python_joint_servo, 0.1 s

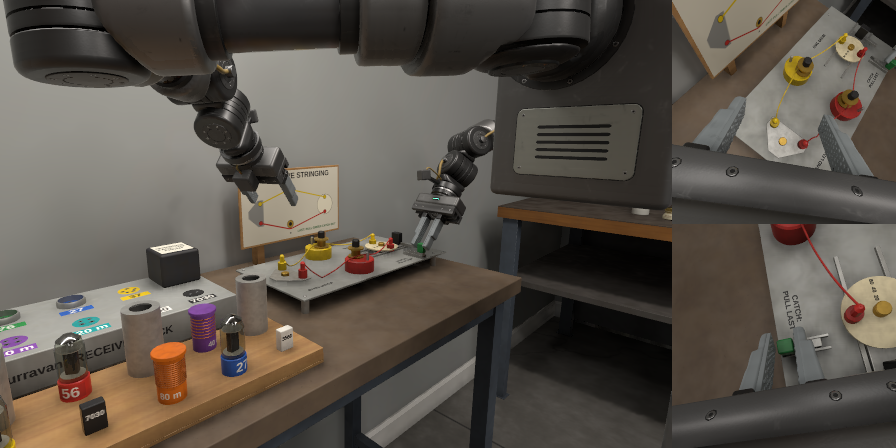R joints 83 45 -111 117 -32 0 -116, 435 -121 66, 0 64 -76, 100 0 0, 21. L joints 86 56 -90 112 -42 2 -98, 558 202 192, 33 -64 -69, -89 -46 -1, 77. Torso joints 776. Base. Camera -110 659 309, 71 -67 -21, -68 -73 0
right.servo_j([1.441, 0.785, -1.929, 2.046, -0.553, -0.006, -2.019])
right.gripper.move(0.021)
left.servo_j([1.494, 0.984, -1.571, 1.963, -0.729, 0.035, -1.705])
left.gripper.move(0.077)
torso.move(0.776)
base.move(0.000, 0.000, 0.000)

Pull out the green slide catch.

right.servo_j([1.442, 0.785, -1.930, 2.041, -0.554, 0.002, -2.026])
right.gripper.move(0.031)
left.servo_j([1.494, 0.983, -1.572, 1.962, -0.728, 0.036, -1.706])
